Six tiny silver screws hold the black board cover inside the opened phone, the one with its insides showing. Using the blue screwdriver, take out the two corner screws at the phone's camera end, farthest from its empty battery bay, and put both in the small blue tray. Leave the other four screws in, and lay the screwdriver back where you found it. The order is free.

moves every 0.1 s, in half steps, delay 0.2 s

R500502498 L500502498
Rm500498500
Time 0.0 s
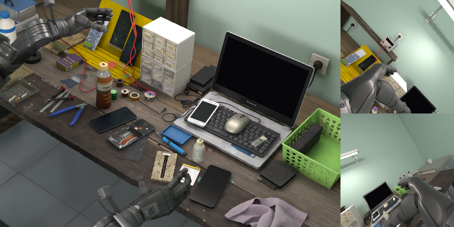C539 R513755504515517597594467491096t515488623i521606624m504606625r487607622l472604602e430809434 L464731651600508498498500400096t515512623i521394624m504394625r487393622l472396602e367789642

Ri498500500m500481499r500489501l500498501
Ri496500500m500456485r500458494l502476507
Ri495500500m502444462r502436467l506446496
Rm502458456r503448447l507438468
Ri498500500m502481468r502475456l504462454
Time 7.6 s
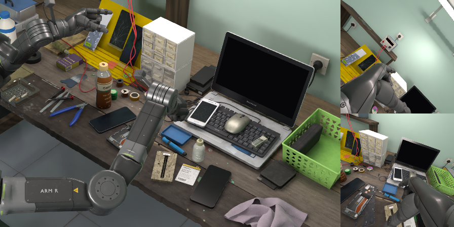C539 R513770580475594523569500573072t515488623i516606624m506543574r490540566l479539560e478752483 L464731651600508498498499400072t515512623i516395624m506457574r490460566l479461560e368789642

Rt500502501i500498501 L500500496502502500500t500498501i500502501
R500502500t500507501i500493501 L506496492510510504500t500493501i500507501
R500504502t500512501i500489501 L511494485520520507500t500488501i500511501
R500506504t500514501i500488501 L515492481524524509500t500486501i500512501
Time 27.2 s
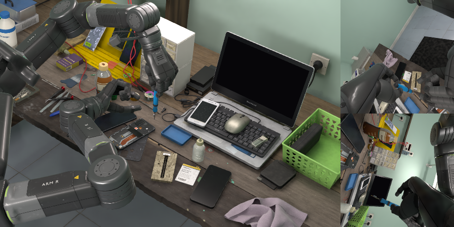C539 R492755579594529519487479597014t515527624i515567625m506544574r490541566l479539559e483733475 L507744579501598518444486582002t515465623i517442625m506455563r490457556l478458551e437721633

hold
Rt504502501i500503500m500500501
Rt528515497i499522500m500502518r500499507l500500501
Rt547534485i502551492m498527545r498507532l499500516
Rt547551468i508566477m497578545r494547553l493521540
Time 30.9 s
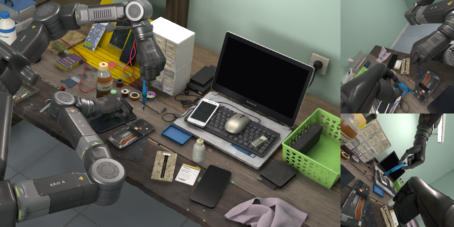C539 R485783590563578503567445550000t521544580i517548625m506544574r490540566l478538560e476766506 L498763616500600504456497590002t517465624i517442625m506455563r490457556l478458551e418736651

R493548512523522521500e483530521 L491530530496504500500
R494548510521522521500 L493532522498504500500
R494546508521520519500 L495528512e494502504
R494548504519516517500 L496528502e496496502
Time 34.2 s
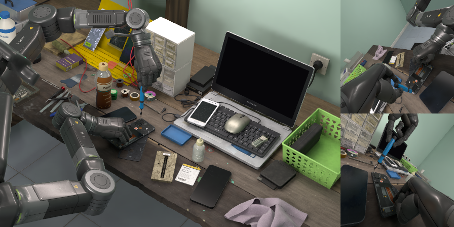C539 R483809595540591513590458512000t521544580i517547624m506544574r490540566l478538560e468782511 L496776625500600500459500591002t516466624i516442625m507455562r490457556l478458551e414740654

L498508498e500492500
Ri499502501 L498506498e500492500
Le500496500
hold
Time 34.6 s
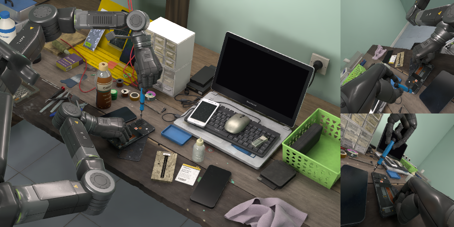C539 R482809595540591513590458512000t521544580i517546624m506544574r490540566l478538560e468782511 L496778625500600500459500591002t516466624i516442625m507455562r490457556l478458551e414739654

hold
L498496498
L498492498
Ri499500500
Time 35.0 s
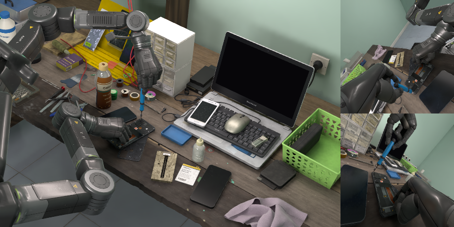C539 R482809595540591513590458512000t521544580i517548625m506544574r490540566l478538560e468782511 L496778625500600500459500591002t516466624i516442625m507455562r490457556l478458551e414739654

Ri500499500
hold
Ri499500500
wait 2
L498500496
L498502496
L498504498
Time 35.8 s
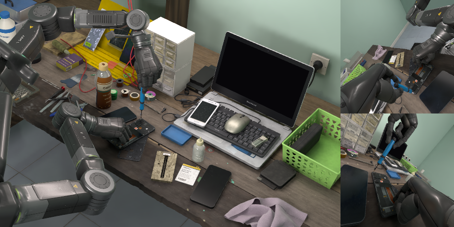C539 R482809595540591513590458512000t521544580i517548625m506544574r490540566l478538560e468782511 L496777625500600500459500591002t516466624i516442625m507455562r490457556l478458551e414738654

L498506498
L498508498t502474489
hold
hold
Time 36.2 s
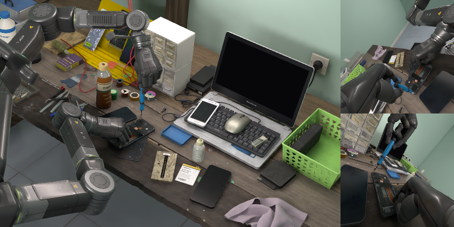C539 R482809595540591513590458512000t521544580i517548625m506544574r490540566l478538560e468782511 L496778625500600500459500591002t516466624i516442625m507455562r490457556l478458551e413738654

L498498498
L498492498
hold
hold
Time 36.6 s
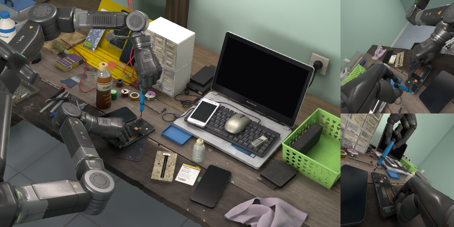C539 R482809595540591513590458512000t521544580i517548625m506544574r490540566l478538560e468782511 L496778625500600500459500591002t515465624i516442625m507455562r490457556l478458551e413738654

hold
L498500496
L496502496
hold
L498504498
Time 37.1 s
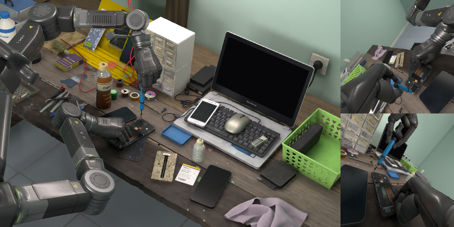C539 R482809595540591513590458512000t521544580i517548625m506544574r490540566l478538560e468782511 L496777625500600500459500591002t515465624i516442625m507455562r490457556l478458551e413738654

L498506498
L498508498
L498506498
hold
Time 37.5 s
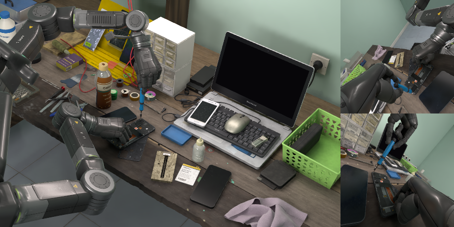C539 R482809595540591513590458512000t521544580i517548625m506544574r490540566l478538560e468782511 L496778625500600500459500591002t515465624i516442625m507455562r490457556l478458551e413738654

hold
Ri500499500 L498500498
L498496498
hold
L500496498
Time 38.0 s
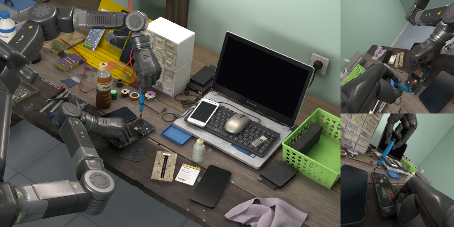C539 R483809595540591513590458512000t521544580i517548625m506544574r490540566l478538560e468782511 L496778625500600500459500591002t515465623i516442625m507455562r490457556l478458551e413739654

hold
hold
L498500498
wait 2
L498502498
L498506498
